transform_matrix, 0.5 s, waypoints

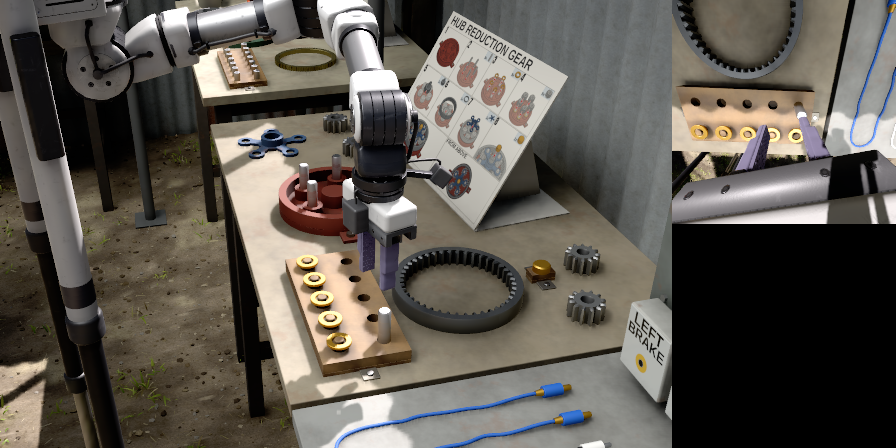R 458 -483 118, 0 0 -100, 0 -100 0, 42. Base. Camera -37 -1267 726, 42 76 -50, 87 -49 -1
matrix: 1.000 0.000 -0.003 0.458 0.000 -1.000 0.004 -0.483 -0.003 -0.004 -1.000 0.118; gripper: 0.042
base: 0.000 0.000 0.000

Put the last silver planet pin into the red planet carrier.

matrix: 1.000 0.000 0.000 0.452 0.000 -1.000 -0.004 -0.511 0.000 0.004 -1.000 0.107
